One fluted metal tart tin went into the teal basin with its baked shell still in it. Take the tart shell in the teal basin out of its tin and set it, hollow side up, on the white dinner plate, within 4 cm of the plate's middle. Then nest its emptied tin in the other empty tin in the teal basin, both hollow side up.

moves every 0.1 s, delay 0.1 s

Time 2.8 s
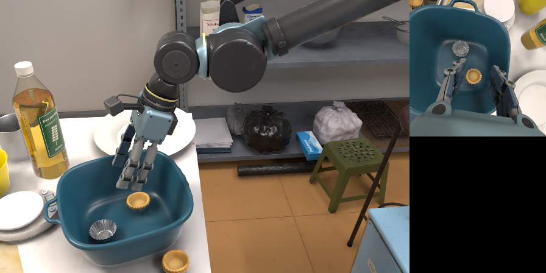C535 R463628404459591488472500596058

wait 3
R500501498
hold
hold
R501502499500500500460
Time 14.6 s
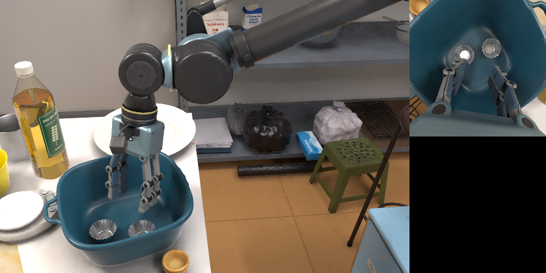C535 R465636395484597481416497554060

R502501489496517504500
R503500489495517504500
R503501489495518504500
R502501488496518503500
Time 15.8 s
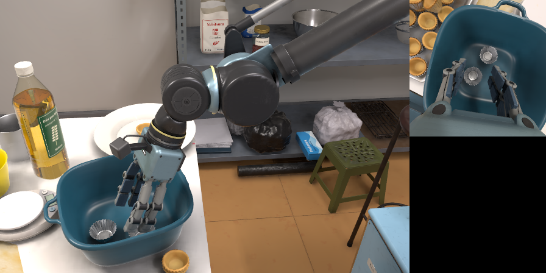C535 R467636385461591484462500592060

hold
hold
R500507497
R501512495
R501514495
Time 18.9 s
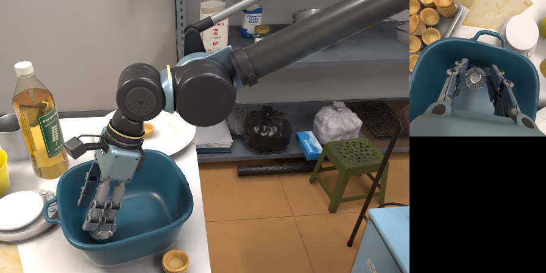C535 R450636384461591485463500593051

R497514498
R498514499
R500511499
R500508499
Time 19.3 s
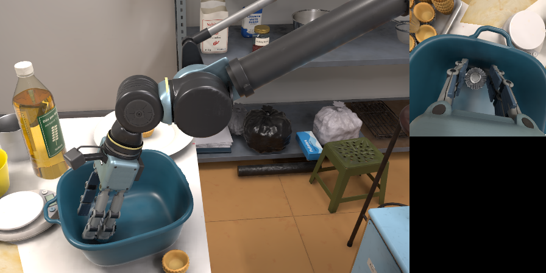C535 R449642384461591485463500593051

hold
hold
hold
hold
R500501499500500500510
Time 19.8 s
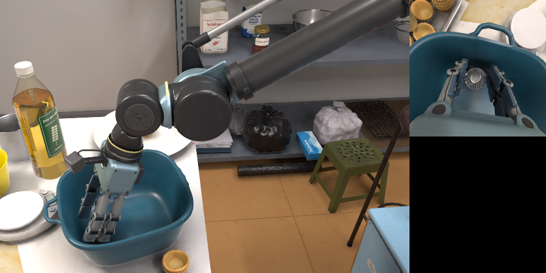C535 R449643384461591485463500593051

R500501499500500500506
hold
hold
R500497499
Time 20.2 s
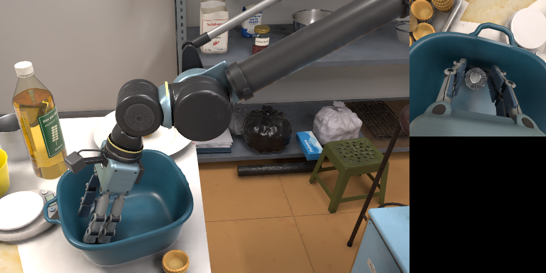C535 R449643384461591485463500593057

R500490499
R502478499
R504464500
R508455500
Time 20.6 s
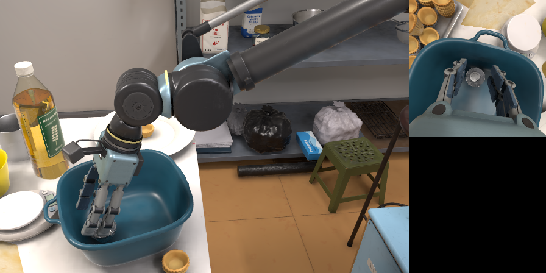C535 R449633384461591485463500593057

R514453501
R519454502
R523455503
R522460502500500501523
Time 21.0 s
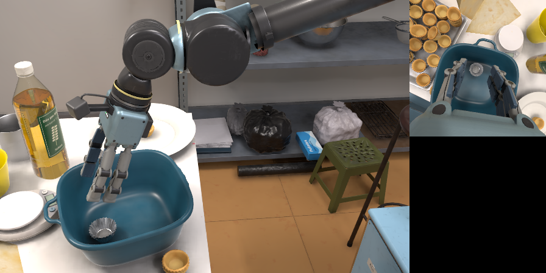C535 R457612385461591485463500593057

R519467502
R514476501
R509484500
R505492499
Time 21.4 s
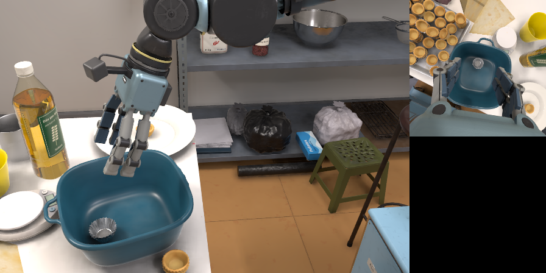C535 R463601386460590485463499593080

hold
hold
hold
hold
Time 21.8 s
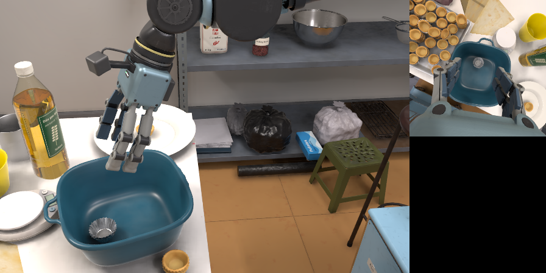C535 R464600386460590485463499593080

hold
hold
hold
hold
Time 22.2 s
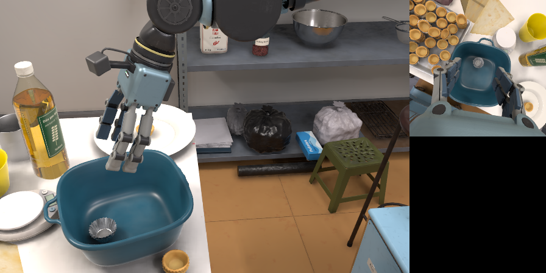C535 R464600386460590485463499593080

hold
hold
hold
hold
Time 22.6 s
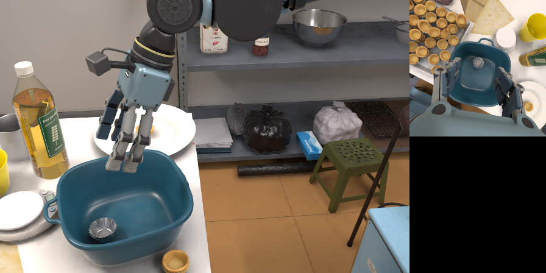C535 R464600386460590485463499593080

done
